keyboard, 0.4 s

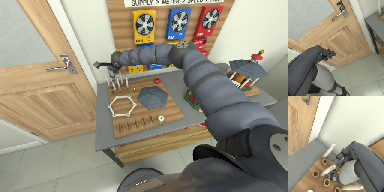R -214 473 558, -12 99 -6, -47 -1 88, 13, tips 15 27 124, 15 67 125, 6 43 74, -10 41 66, -22 39 60. L -462 287 120, 0 100 0, 41 0 -91, 96, tips 15 12 123, 21 -106 124, 4 -106 125, -13 -107 122, -28 -104 102. Base. Camera 599, 0 76 65, 100 0 0

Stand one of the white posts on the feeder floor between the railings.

R> f3 x11 thumb 0 4 0 index 0 -5 0
